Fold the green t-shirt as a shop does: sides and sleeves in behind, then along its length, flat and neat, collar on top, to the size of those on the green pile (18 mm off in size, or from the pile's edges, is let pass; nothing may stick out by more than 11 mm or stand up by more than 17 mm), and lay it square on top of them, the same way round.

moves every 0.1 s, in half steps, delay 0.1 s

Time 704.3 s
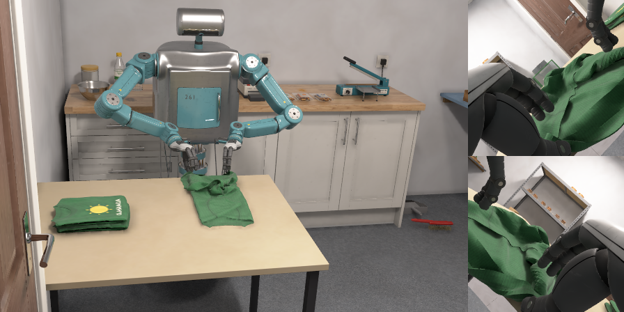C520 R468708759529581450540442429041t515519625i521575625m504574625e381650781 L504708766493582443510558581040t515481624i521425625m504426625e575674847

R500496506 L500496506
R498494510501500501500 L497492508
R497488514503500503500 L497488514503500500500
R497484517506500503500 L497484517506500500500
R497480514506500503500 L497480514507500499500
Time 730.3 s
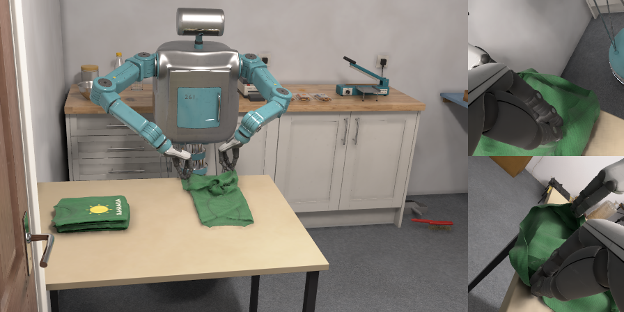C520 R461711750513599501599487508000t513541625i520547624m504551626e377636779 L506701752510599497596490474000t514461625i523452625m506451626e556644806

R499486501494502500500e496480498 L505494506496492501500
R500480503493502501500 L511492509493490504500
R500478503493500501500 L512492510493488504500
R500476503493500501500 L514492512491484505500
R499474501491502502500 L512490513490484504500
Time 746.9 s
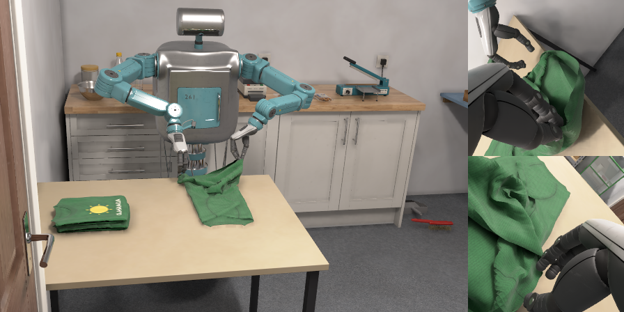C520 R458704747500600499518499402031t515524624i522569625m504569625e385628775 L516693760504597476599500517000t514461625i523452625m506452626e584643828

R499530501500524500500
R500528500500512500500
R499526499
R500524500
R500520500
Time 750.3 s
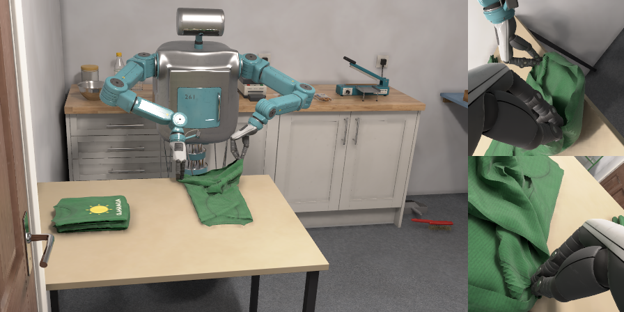C520 R458711747500600498508498400000t513541625i520546624m505550625e388635774 L516693761504597476599500517000t514461625i523452625m506452626e584643828

hold
hold
hold
Rt505524490
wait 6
R500496503497494500500
R498486504496486498500
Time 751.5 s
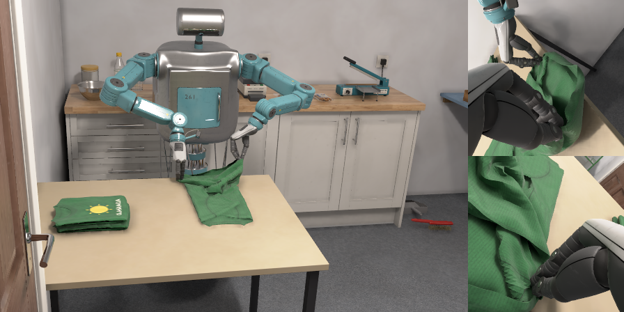C520 R458711747500600498508498400000t512541625i520546624m505551626e388635775 L516693761504597476599500517000t514461625i523452625m506452626e584643828

R498478504494480497500e479478503
R500472506493478498500
R498470507493476498500
R498472507493476498500
R497476506496478498500
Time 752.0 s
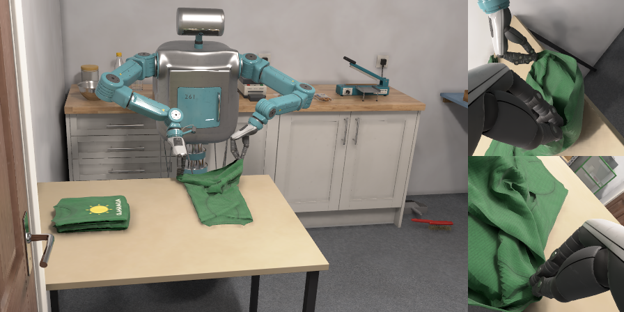C520 R458705749502600493527492404000t512541625i520546624m505551626e382629776 L516693761504597476599500517000t514461625i523452625m506452626e584643828

R498480504496482498500
R500488503497490500500
R499496501500496500500
R500500500
hold
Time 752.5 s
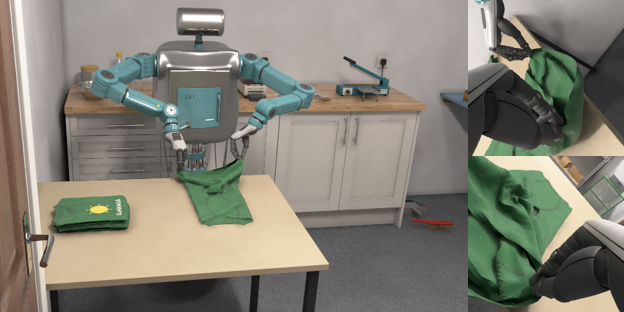C520 R458702749504600491537490408000t512542625i520546624m505551626e379628777 L516693761504597476599500517000t514461625i523452625m506452626e584643828

hold
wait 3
R500492500499504501500
R500482503497506500500 L501498501
R500474506497510500500 L504498502499498499500
R500472506496512498500
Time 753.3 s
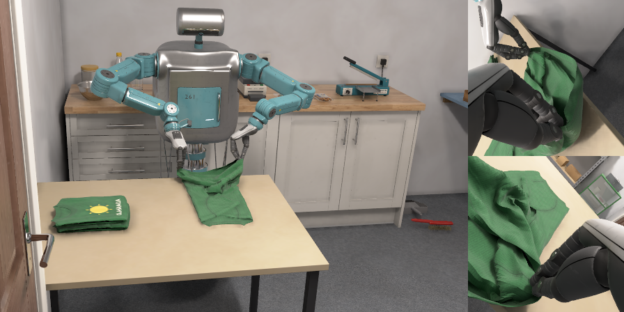C520 R457699750503599489533489406000t512542625i520546624m505551626e379627777 L516693761504597475598500517000t514461625i523452625m506452626e584643829

R500470506496512498500e507486496 L501498501497498500500
R500472506497514500500e509484495 L503496503
R498472507497516500500e512488495 L503496503497498500500
R500472508496518501500e513490493 L504496502
R497474508494520505500e524492491 L504496502499498499500
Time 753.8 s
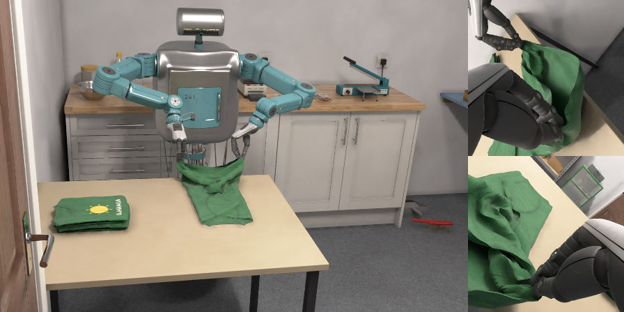C520 R457691751502599486520485403000t512542625i520546624m505551626e382624776 L517692761505596473598500519000t514461625i523452625m506452626e585643830

R498476507495522510500e536492489 L504496502497496500500
R495480507495522513500e540488487 L503496503
R494482505495522513500 L503498503
R493486504495520510500 L504496502499498499500
R491488502495518510500
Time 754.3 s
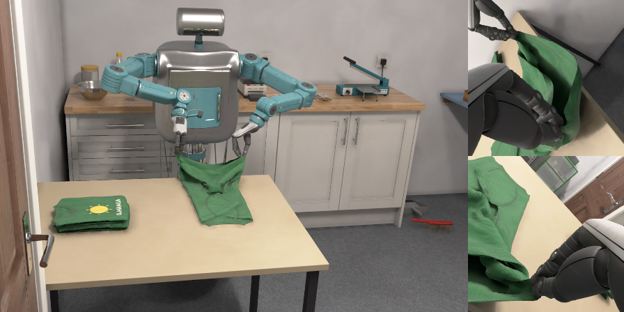C520 R455686753491598482502482402000t512542625i520546624m505551626e390622773 L518691762506596472598500521000t514461625i523452625m506452626e586642831

R491492502497514508500 L501498501
R493494504498512507500 L501498501499498501500
R496496501498508504500
L501500501
R500500500
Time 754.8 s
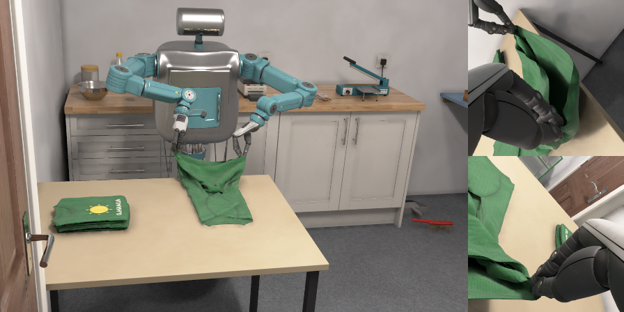C520 R454685753484597481494480402000t512542625i520546624m505551626e394622772 L518691762506596471598500522000t514461625i523452625m506452626e587642832

hold
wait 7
R496506501499498499500 L501502501499500499500
R494512503496494498500 L504506504
R490518504494492497500 L504510507499498499500
R490520504493492495500 L505512509497498500500
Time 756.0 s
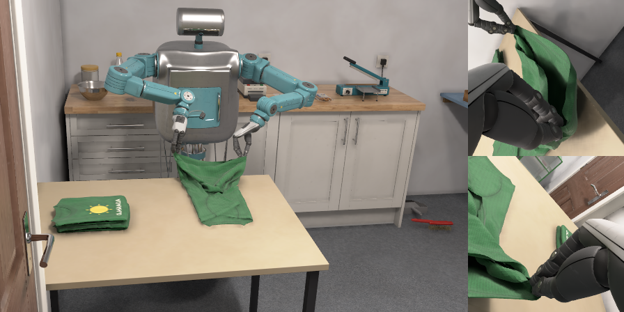C520 R453687754486597478498478403000t512542625i520546624m505551626e392623772 L519692763507595471597500522000t514461625i523452625m506452626e587642833

R488524505492492494500 L504514510497498500500
R488526505492490494500 L505516512497496500500
R488526505492490494500 L507516510
R488524505492490494500 L507514510497498500500
R487524507492490494500e481510506 L507514510497498500500
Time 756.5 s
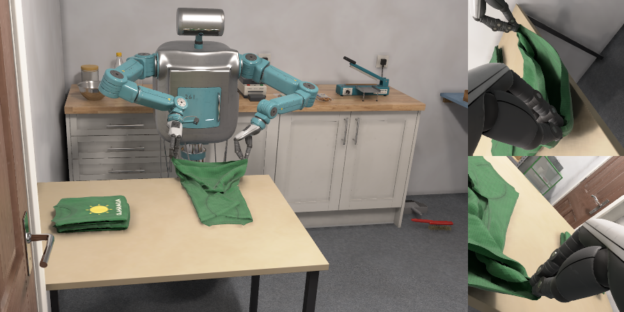C520 R450693755493595470504471404000t512542625i520546624m505551626e387627774 L521696765508595468597500525000t514461625i523452625m506452626e589644836

R488522505493492495500 L507514510499496499500
R490518504493494495500 L504512507499498499500
R493514504496494496500 L503510506499498499500
R496508504
R499504501500498500500
